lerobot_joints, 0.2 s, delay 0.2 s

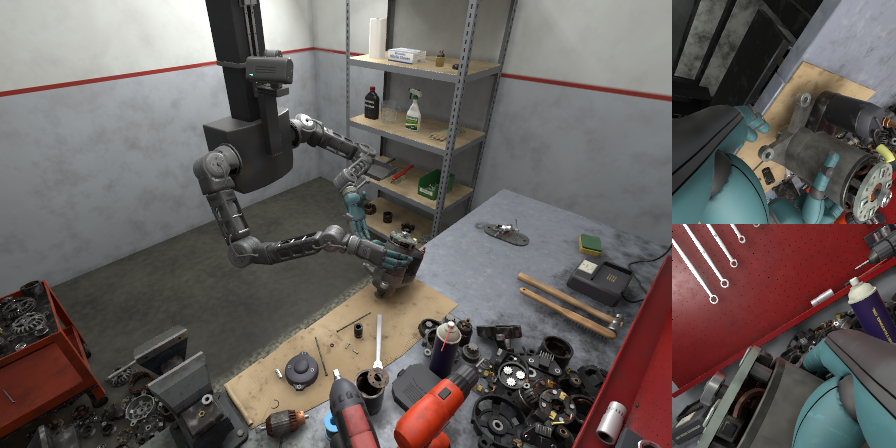R joints 28 12 -21 92 11 -34 80, 719 -82 1057, 55 77 -33, 83 -53 16, 87, tips 9 -4 124, 19 103 125, 4 93 126, -12 95 121. L joints 52 42 -70 124 12 -46 -125, 549 -9 1091, 75 -59 29, -22 19 96, 96, tips 15 36 106, 21 -130 107, 4 -130 108, -13 -131 104. Torso joints 372. Base. Camera 1083 -910 1768, -50 66 -56, 81 59 -2
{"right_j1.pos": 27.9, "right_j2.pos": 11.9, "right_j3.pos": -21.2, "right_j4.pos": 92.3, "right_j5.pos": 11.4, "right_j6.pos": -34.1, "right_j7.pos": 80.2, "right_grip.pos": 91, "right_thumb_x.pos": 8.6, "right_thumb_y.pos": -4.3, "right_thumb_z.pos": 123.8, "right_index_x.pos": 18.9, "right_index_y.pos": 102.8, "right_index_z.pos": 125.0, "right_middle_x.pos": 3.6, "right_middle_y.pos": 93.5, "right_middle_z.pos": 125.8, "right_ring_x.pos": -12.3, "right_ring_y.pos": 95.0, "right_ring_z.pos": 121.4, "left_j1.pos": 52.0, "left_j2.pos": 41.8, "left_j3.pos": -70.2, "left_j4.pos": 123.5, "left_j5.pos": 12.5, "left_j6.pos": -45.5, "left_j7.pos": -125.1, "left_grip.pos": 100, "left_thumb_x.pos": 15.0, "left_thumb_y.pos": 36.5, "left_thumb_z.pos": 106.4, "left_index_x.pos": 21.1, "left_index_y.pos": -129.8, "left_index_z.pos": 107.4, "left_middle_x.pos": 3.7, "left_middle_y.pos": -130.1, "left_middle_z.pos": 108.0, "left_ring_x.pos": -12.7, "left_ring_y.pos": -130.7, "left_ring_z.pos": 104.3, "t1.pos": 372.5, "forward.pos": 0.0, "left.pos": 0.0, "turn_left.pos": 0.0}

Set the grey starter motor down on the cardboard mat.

{"right_j1.pos": 31.0, "right_j2.pos": 13.0, "right_j3.pos": -24.4, "right_j4.pos": 91.7, "right_j5.pos": 8.6, "right_j6.pos": -37.6, "right_j7.pos": 81.6, "right_grip.pos": 75, "right_thumb_x.pos": 15.7, "right_thumb_y.pos": 33.9, "right_thumb_z.pos": 124.4, "right_index_x.pos": 19.5, "right_index_y.pos": 85.3, "right_index_z.pos": 128.8, "right_middle_x.pos": 4.6, "right_middle_y.pos": 83.4, "right_middle_z.pos": 124.8, "right_ring_x.pos": -11.6, "right_ring_y.pos": 90.4, "right_ring_z.pos": 121.6, "left_j1.pos": 52.2, "left_j2.pos": 41.6, "left_j3.pos": -70.1, "left_j4.pos": 123.3, "left_j5.pos": 12.6, "left_j6.pos": -45.5, "left_j7.pos": -125.2, "left_grip.pos": 100, "left_thumb_x.pos": 14.9, "left_thumb_y.pos": 36.1, "left_thumb_z.pos": 106.7, "left_index_x.pos": 21.0, "left_index_y.pos": -129.7, "left_index_z.pos": 107.4, "left_middle_x.pos": 4.1, "left_middle_y.pos": -130.1, "left_middle_z.pos": 108.5, "left_ring_x.pos": -12.8, "left_ring_y.pos": -130.6, "left_ring_z.pos": 104.4, "t1.pos": 372.6, "forward.pos": -0.1, "left.pos": 0.0, "turn_left.pos": 0.0}
